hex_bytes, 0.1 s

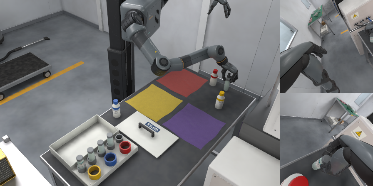R 545 956 1321, 0 100 0, 98 0 -22, 21, tips 17 27 123, 25 65 125, 6 64 124, -13 41 58. L 514 680 1673, -1 100 0, -91 -1 41, 96, tips 17 13 122, 29 -106 123, 6 -107 125, -18 -107 121. Base. Camera 1039, 0 63 78, 100 0 0

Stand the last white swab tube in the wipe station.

7FE7FA751800800800EF6800800800800800800800800800800800800800800800800800800000800800800800800800800800800800800800800800800
